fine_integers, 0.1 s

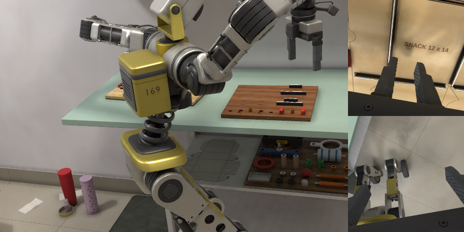R 330 -280 327, 0 0 -100, 0 -100 0, 110. L 87 642 62, 0 0 -100, 62 -78 0, 26. Base. Camera -445 -1434 811, 28 87 -41, 93 -35 -12
32983,-27962,32674,-31412,-2,-3,11000,8655,64161,6174,-29648,-10349,42,2594,0,0,0

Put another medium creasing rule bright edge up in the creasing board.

32992,-27963,32664,-31409,-3,0,11000,12378,60340,7243,-30226,-8562,-10,2594,1,-1,0
